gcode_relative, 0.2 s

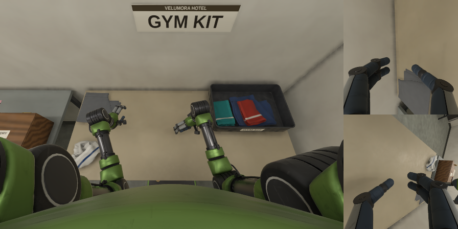R 389 -44 203, -23 63 -74, -25 70 67, 29, tips 0 -24 146, 12 23 147, -12 22 147. L 498 302 223, 74 -20 -64, -63 11 -77, 46, tips 0 32 145, 12 -31 147, -12 -31 147. Base. Head 0 64. Camera 94 1 1029, 44 0 -90, 0 -100 0

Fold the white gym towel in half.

T2 G91 G1 X0.0 Y0.0 Z0.0 A0.0 B0.0 C0.0 S46.2
M100 (base) -3.4 59.7 0.1
